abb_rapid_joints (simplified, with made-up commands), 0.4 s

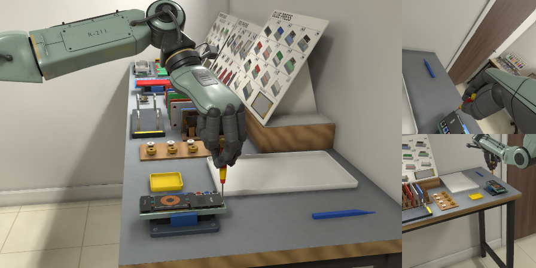R joints 10 20 81 -41 -88 70, 624 -236 133, 0 -10 -100, 10 -99 10, 1, tips 22 45 149, 31 67 150, 8 62 149, -14 51 69. Torso joints 824. Base. Camera 245 -787 425, 49 80 -35, 85 -52 0
MoveAbsJ [10.4,20.4,80.6,-40.6,-87.6,70.3], v10, fine, tool0;
g_MoveTo 0.7;
Set_thumb [22.3,44.9,148.8];
Set_index [31.2,67.3,150.4];
Set_middle [8.2,62.2,149.3];
Set_ring [-13.7,51.1,69.5];
Set_torso [824.2];
Set_base [0.0,0.0,0.0];

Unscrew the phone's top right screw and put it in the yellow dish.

MoveAbsJ [17.0,11.6,93.1,-25.2,-70.0,37.2], v200, fine, tool0;
g_MoveTo 0.0;
Set_thumb [23.5,50.8,147.3];
Set_index [29.4,60.6,147.9];
Set_middle [8.3,62.1,149.4];
Set_ring [-13.7,51.1,69.7];
Set_base [-0.1,0.1,0.0];
